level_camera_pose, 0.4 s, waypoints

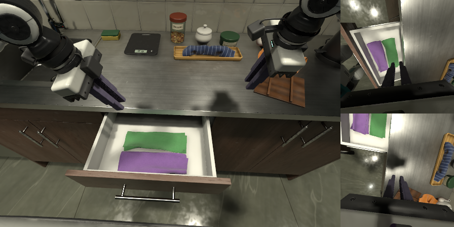R 249 316 369, 2 96 29, 5 -29 96, 16. L -150 336 302, 34 93 17, 5 -19 98, 16. Base. Head 3 52. Camera 1344, 0 79 62, 100 0 0
R562579342502596529505471596016 L462584326534593517505481598016 B500500500 E500500

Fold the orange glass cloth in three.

R594580366509590542503458591016 L464579333549585518505477597016
